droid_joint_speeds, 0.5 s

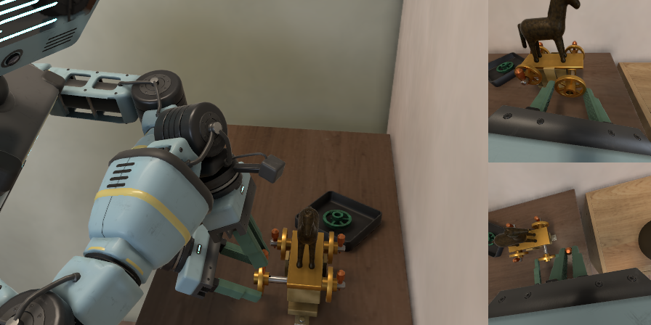R joints 127 45 -69 107 77 -103 -113, 560 -240 191, 42 -7 -91, -16 -99 0, 11. L joints 126 -13 -106 89 -150 91 92, 559 -149 69, 91 -3 -41, -15 -95 -27, 56. Torso joints 344. Base. Camera 523 -938 761, 2 86 -51, 100 -3 0

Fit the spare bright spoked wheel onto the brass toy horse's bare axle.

[0.00, 0.00, 0.00, 0.00, 0.00, 0.00, 0.00, 0.94, -0.01, 0.00, 0.00, -0.08, -0.01, -0.07, -0.04, 0.57, 0.000, 0.000, 0.000, 0.000]
